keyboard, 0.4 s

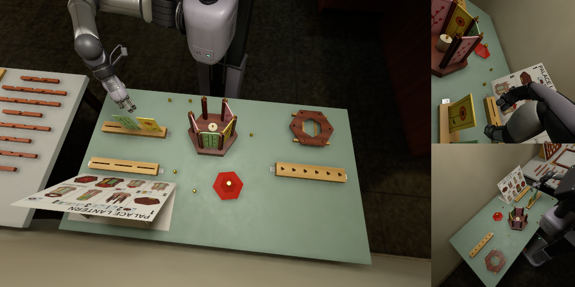R -304 608 388, -1 100 2, 49 2 -87, 33, tips 12 17 104, 20 62 105, 6 62 105, -8 33 55. Base. Camera 865, 1 93 36, 100 -1 0

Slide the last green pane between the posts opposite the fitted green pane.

> a46 f22 s2 i1 e17
